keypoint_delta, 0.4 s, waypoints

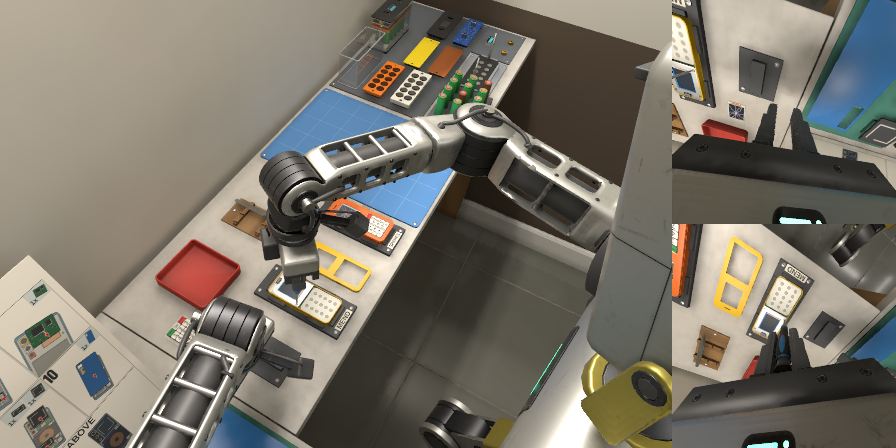R -39 652 402, 0 100 0, 22 0 -98, 16. L -118 698 273, -10 98 18, -47 11 -87, 20. Base. Camera 759, 2 79 61, 100 -3 0

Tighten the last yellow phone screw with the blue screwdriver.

R499507498520500482481500519 L499500500501501501501501501 B500500500
